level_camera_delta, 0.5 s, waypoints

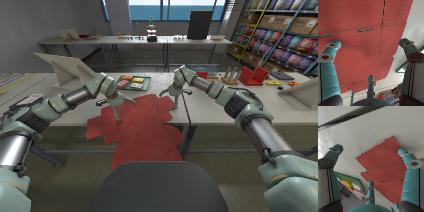R 87 463 580, -12 92 38, -69 20 -70, 138, tips 0 -78 147, 61 43 148, -67 39 147. L -230 465 486, 4 94 34, -79 -18 59, 142, tips 0 78 147, 67 -45 146, -68 -39 146. Base. Head 0 42. Camera 509, 0 68 73, 100 0 0

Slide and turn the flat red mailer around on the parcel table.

R548498559501501500502t500500500i507494499m500500500 L572510427489513502500t500499500i501502501m501500500 B500500500
